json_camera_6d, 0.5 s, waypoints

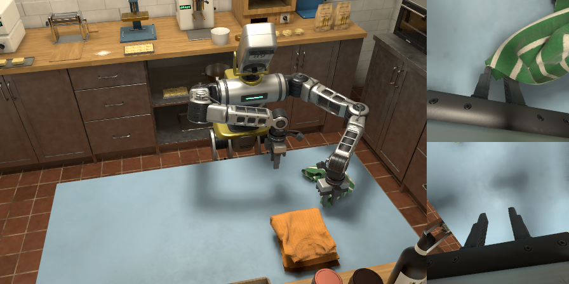R 245 80 1457, 3 79 62, 9 61 -79, 38. L 456 241 1452, 3 78 62, 98 -13 13, 24. Base. Camera 1932, -2 -79 -62
{"right": {"position": [0.245, 0.080, 1.457], "rotation": [0.995, -0.079, 0.055, 0.092, 0.612, -0.785], "gripper": 0.038}, "left": {"position": [0.456, 0.241, 1.452], "rotation": [-0.184, -0.609, 0.772, 0.983, -0.135, 0.128], "gripper": 0.024}, "base": [0.000, 0.000, 0.000]}

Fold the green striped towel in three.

{"right": {"position": [0.245, 0.081, 1.457], "rotation": [0.995, -0.079, 0.055, 0.092, 0.612, -0.785], "gripper": 0.038}, "left": {"position": [0.457, 0.243, 1.455], "rotation": [-0.183, -0.608, 0.773, 0.983, -0.134, 0.128], "gripper": 0.014}, "base": [0.000, 0.000, 0.000]}
